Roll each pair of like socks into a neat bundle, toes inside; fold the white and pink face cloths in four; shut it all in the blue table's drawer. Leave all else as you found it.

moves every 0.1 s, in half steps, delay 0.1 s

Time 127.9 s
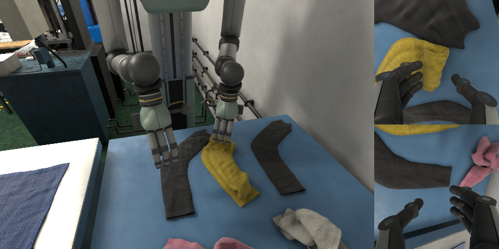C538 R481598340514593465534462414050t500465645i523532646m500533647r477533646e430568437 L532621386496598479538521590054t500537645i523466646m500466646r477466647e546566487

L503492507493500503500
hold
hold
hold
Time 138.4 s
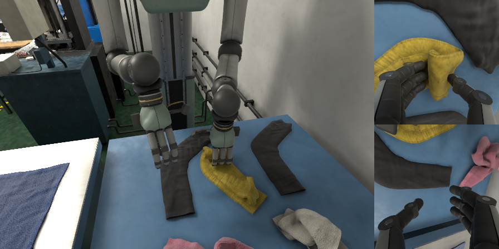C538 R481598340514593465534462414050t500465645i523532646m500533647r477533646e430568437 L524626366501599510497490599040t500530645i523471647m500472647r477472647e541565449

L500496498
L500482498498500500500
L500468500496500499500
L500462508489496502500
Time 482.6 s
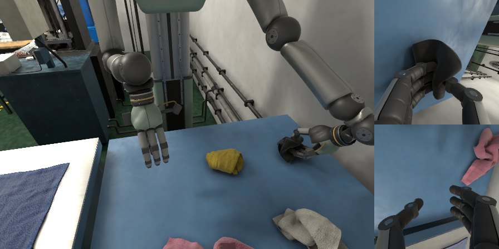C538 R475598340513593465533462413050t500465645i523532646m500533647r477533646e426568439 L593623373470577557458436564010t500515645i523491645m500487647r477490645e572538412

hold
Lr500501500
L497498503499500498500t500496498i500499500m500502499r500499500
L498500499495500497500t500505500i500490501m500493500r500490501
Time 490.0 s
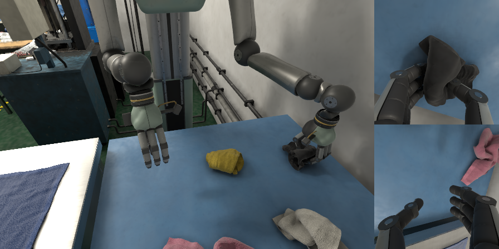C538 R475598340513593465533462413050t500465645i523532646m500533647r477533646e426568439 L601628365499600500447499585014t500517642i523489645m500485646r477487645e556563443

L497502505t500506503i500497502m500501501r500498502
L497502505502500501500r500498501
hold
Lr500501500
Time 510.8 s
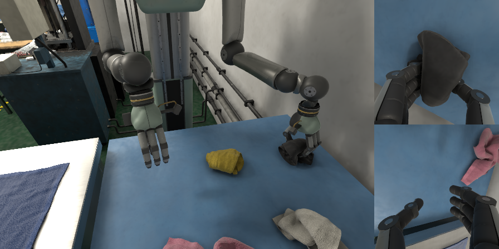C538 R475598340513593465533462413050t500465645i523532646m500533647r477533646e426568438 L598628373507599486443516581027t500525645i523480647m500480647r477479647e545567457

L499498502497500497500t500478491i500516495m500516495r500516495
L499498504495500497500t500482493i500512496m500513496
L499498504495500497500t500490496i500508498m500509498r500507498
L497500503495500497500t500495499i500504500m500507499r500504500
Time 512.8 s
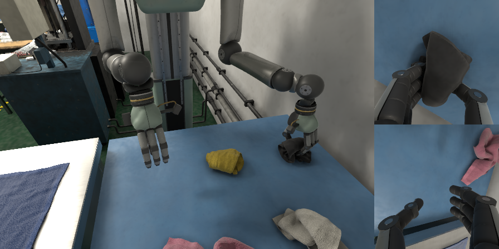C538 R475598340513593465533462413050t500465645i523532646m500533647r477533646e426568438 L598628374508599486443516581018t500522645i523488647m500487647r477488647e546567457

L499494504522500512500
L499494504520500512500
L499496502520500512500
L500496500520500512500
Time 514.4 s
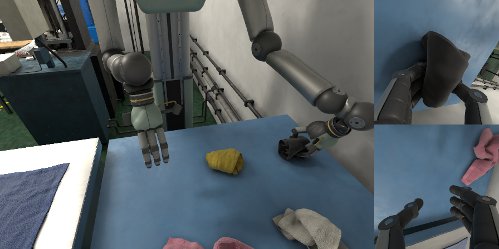C538 R475598340513593465533462413050t500465645i523532646m500533647r477533646e426568439 L597626375474585546450447569018t500523646i523488647m500487647r477488647e569548422

L498494501518500511500
L497494503511500507500
hold
hold
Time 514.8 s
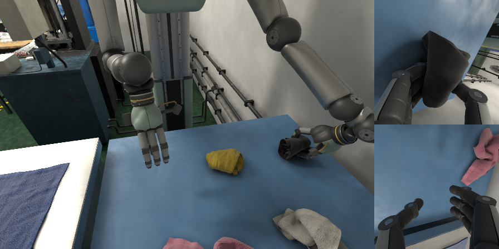C538 R475598340513593465533462413050t500465645i523532646m500533647r477533646e425568439 L597625375468577555454437562018t500523646i523488647m500487647r477488647e574538413

hold
hold
hold
hold
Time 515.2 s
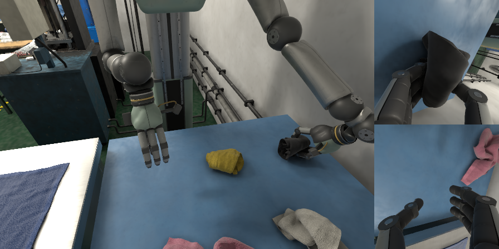C538 R475598340513593465533462413050t500465645i523532646m500533647r477533646e426568439 L597625375468578554454437563018t500523646i523488647m500487647r477488647e573538413

hold
hold
L497496505
hold
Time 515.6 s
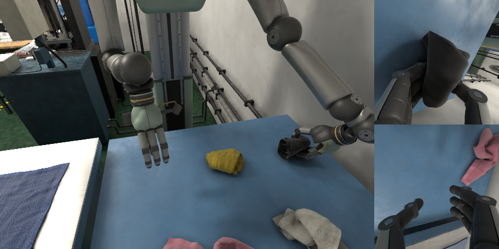C538 R475598340513593465533462413050t500465645i523532646m500533647r477533646e426568439 L597625375468578554454437563018t500523646i523488647m500487647r477488647e573539413

hold
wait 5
L497496503498500499500
L497494503493500496500t500501499i500498500m500499500r500497500
L497490503486500492500t500508500i500487501m500488501r500487501
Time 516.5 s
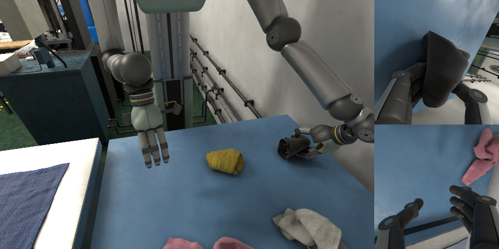C538 R475598340513593465533462413050t500465645i523532646m500533647r477533646e426568439 L597625375469578554453438563018t500523646i523488647m500487647r477488647e572542416

L498490501482500489500t500515500i500482501m500483501r500483501
L501492498484500490500t500516500i500478500m500478500r500478500
L503494495486500492500i500482499m500482499r500482499
L504496493486500492500
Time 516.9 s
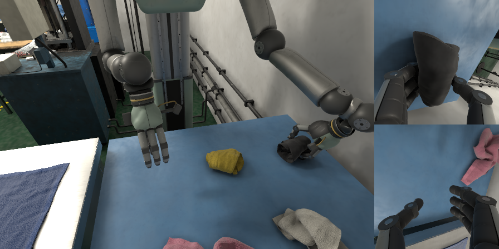C538 R475598340513593465533462413050t500465645i523532646m500533647r477533646e426568439 L597624375475586544449450570048t500535646i523470647m500470648r477470648e568551425

L505496491488500493500t500504499
L504496493489500493500
L506496493491500494500
L506498493491500495500
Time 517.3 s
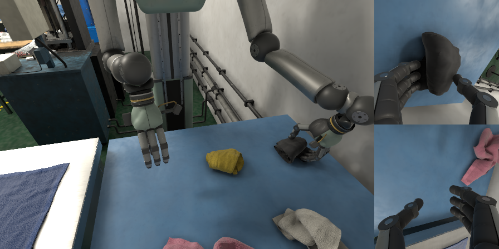C538 R475598340513593465533462413050t500465645i523532646m500533647r477533646e426568439 L599623372479591536447459574062t500540645i523461646m500461647r477461647e566554429

L506496491493500496500
L505496491495500497500
L506496491495500497500
L506496493495500497500
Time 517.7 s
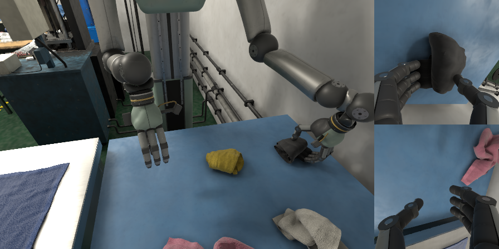C538 R475598340513593465533462413050t500465645i523532646m500533647r477533646e426568439 L600623370482593531446464576063t500541645i523461646m500461647r477461647e566554429

L504498493495500497500
L504498493
L506496491496500499500
L506496491497500497500
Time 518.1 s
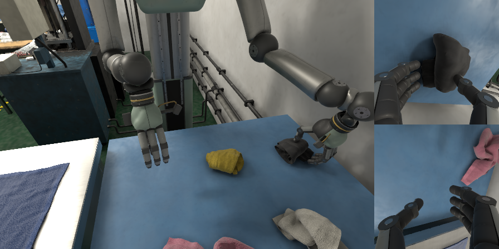C538 R475598340513593465533462413050t500465645i523532646m500533647r477533646e426568439 L602623368483595528445467577063t500541645i523461646m500461647r477461647e566553428

L503498495497500497500
L501494498
L500482500
L500466500
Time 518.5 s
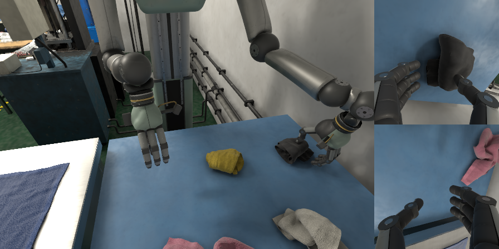C538 R475598340513593465533462413050t500465645i523532646m500533647r477533646e426568439 L603622366485595526445470578063t500541645i523461646m500461647r477461647e566553428

L501456498
L501454498
L501452498
L501456498
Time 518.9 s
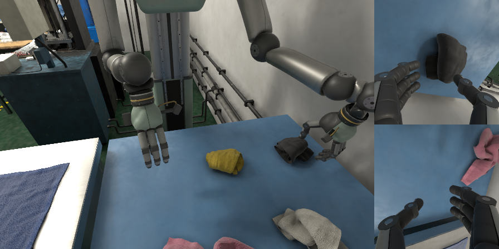C538 R475598340513593465533462413050t500465645i523532646m500533647r477533646e426568439 L604613366485595526445470578063t500541645i523461646m500461647r477461647e568553429

L498472499
hold
hold
hold
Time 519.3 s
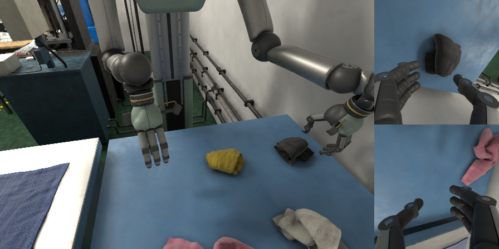C538 R475598340513593465533462413050t500465645i523532646m500533647r477533646e426568439 L604609365485595526445470578063t500541645i523461646m500461647r477461647e568553429

L499498502
hold
L502498501
hold
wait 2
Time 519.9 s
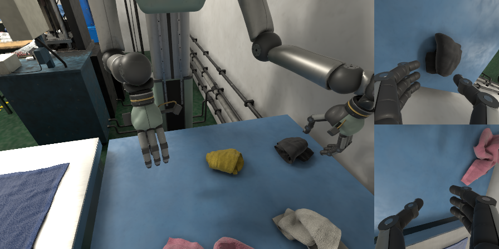C538 R475598340513593465533462413050t500465645i523532646m500533647r477533646e426568439 L604609365485595526445470578063t500541645i523461646m500461647r477461647e568553428

L477496502495494497500t500503500i500496500m500496500r500496500
L456492503490488491500t500507500i500493500m500493500r500493500
L446490502489486489500t500510500i500490500m500490500r500490500
L444488501489486489500t500512500i500488500m500489500r500489500
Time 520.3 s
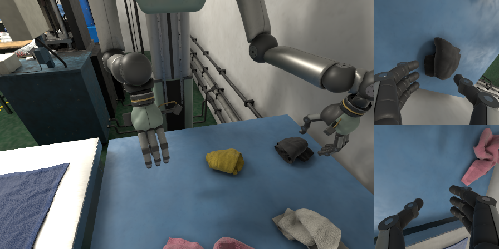C538 R475598340513593465533462413050t500465645i523532646m500533647r477533646e426568439 L599608365487597521439476576070t500544645i523457647m500457647r477457647e564557434

L448490502490486489500t500513500i500488500m500488500r500488500
L448492502490484489500t500513500i500488500m500488500r500488500
L448492501488484491500t500513500i500488500m500488500r500488500
L448492501488486491500t500511501i500488500m500488500r500488500
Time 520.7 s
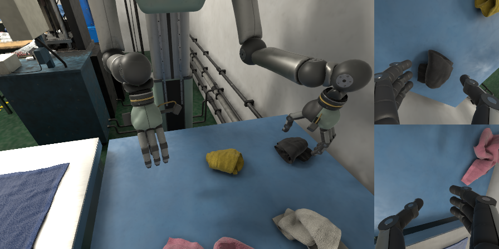C538 R475598340513593465533462413050t500465645i523532646m500533647r477533646e426568439 L588606365494599512429487570097t500558645i523443647m500443647r477443647e559562442

L448494501491488494500t500513500i500488500m500488500r500488500
L448496501493488496500t500512500i500492501m500490500e494506515
L446500500494488498500t500508500i500493500m500493500r500493500
L446502500496490499500
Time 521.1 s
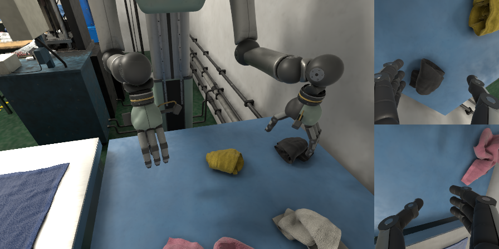C538 R475598340513593465533462413050t500465645i523532646m500533647r477533646e426568439 L576606364498600505422495563126t500572645i523429647m500429647r477429647e557564447

L447504498496490499500t500503500m500498500
L446504500496490499500
L446502500496492501500
L447500498496492501500
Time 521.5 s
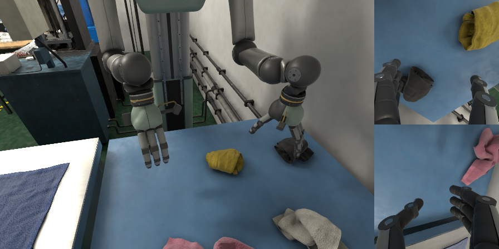C538 R475598340513593465533462413050t500465645i523532646m500533647r477533646e426568439 L565607364498600502418497557126t500576645i523426647m500426647r477426647e554565449

L446502500496490499500
L446504500496490499500
L449504499496490499500
L449502499496490501500
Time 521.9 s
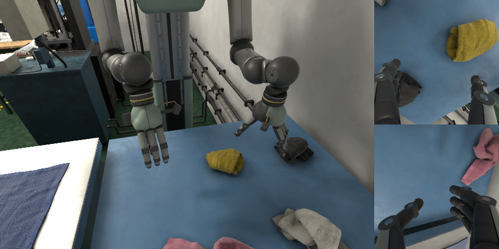C538 R475598340513593465533462413050t500465645i523532646m500533647r477533646e426568439 L553608363499600499414499551126t500576645i523426647m500426647r477426647e552565451

L446502500496490501500
L446502500496490499500
L446502500496490499500
L449504499496490499500
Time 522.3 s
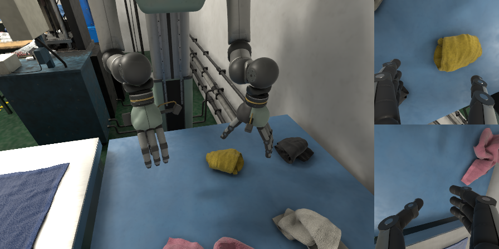C538 R475598340513593465533462413050t500465645i523532646m500533647r477533646e426568439 L542608363499600496410501544126t500576645i523426647m500426647r477426647e551565451

L451508499496490499500
L452512500498490499500
L454520500503488503500
L459526499505488503500
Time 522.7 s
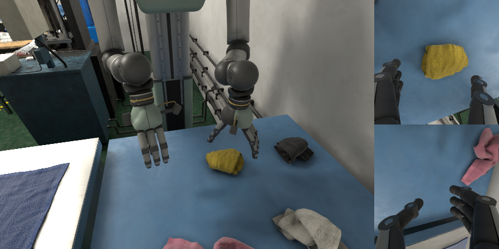C538 R475598340513593465533462413050t500465645i523532646m500533647r477533646e426568439 L531611362500600494407502537126t500576645i523426647m500426647r477426647e548565449

L475518500504492501500
L491504502
hold
hold
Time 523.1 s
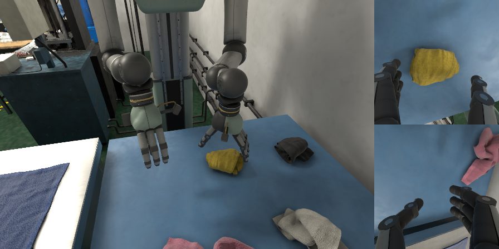C538 R474598340513593465533462413050t500465645i523532646m500533647r477533646e426568439 L526614362500600497405501532126t500576645i523426647m500426647r477426647e545565448

hold
hold
L500512500
L502524501
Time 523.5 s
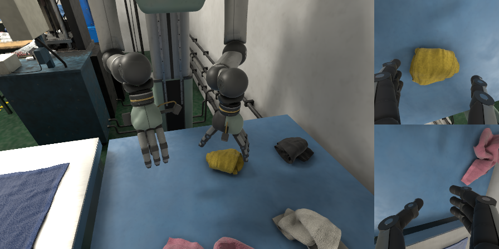C538 R474598340513593465533462413050t500465645i523532646m500533647r477533646e426568439 L527614362499600497405501532126t500576645i523426647m500426647r477426647e545565448

L502528501
L500526500
L502526501502500499500
L502528501
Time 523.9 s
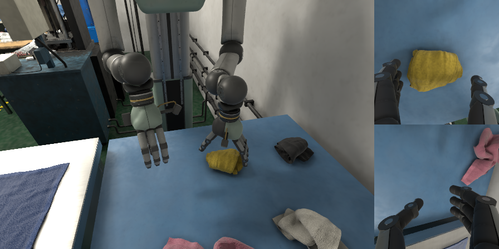C538 R474598340513593465533462413050t500465645i523532646m500533647r477533646e426568439 L527621361499600497405500532126t500576645i523426647m500426647r477426647e541566449

L501528498
L502526501
L501514502
L499504502
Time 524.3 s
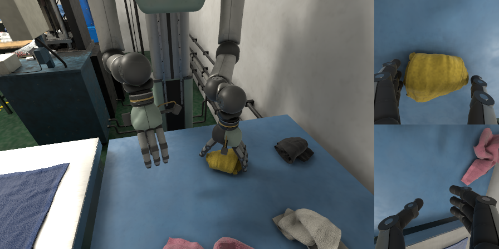C538 R474598340513593465533462413050t500465645i523532646m500533647r477533646e426568439 L527627361500600498405500532126t500576645i523426647m500426647r477426647e538566449

hold
hold
Lt500498500i500501500m500502500r500501500
Lt500494500i500505500m500506500r500505500
Lt500491500i500508500m500509500r500508500
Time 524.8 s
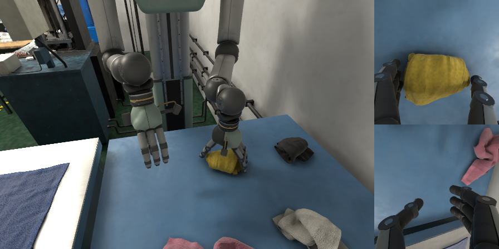C538 R474598340513593465533462413050t500465645i523532646m500533647r477533646e426568439 L527627361500600498405501532126t500574646i523428647m500428647r477428647e538566449

Lt500490499i500510499m500510499r500510499
Lt500491499i500511499m500510499r500510499
Lt500492499i500511499m500510499r500510499
Lt500493500i500505500m500504500r500505500
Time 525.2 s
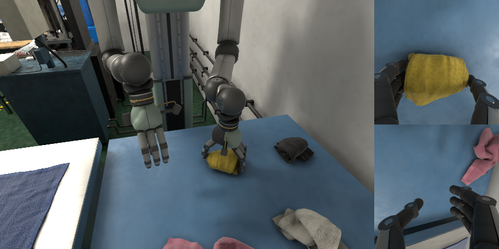C538 R474598340513593465533462413050t500465645i523532646m500533647r477533646e426568439 L527627361500600498405501532104t500563645i523441646m500441647r477441646e538566449

Lt500494500i500505500m500505500r500505500
Lt500496500i500502500m500501500r500501500
Lt500498501i500506501m500506501r500505501
Lt500503499i500502500m500501500r500502500
